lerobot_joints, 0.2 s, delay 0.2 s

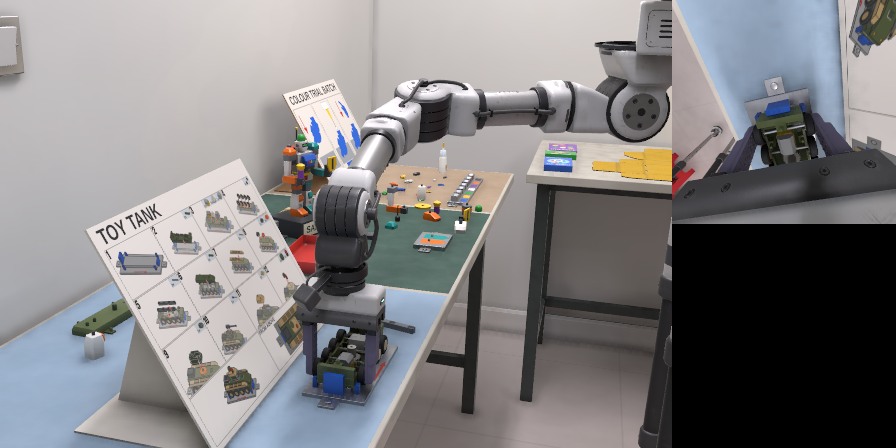R joints -21 91 -105 74 -85 76 2, 577 512 28, 0 0 -100, 100 3 0, 73. Torso joints 657. Base. Camera 254 1427 520, 33 -90 -28, -94 -34 1
{"j1.pos": -20.8, "j2.pos": 90.9, "j3.pos": -104.7, "j4.pos": 73.5, "j5.pos": -84.9, "j6.pos": 76.0, "j7.pos": 1.9, "grip.pos": 66, "t1.pos": 657.3, "forward.pos": 0.0, "left.pos": 0.0, "turn_left.pos": 0.0}

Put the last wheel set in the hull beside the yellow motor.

{"j1.pos": -20.8, "j2.pos": 90.9, "j3.pos": -104.8, "j4.pos": 73.6, "j5.pos": -84.9, "j6.pos": 75.9, "j7.pos": 2.4, "grip.pos": 80, "t1.pos": 657.2, "forward.pos": 0.1, "left.pos": 0.0, "turn_left.pos": 0.0}
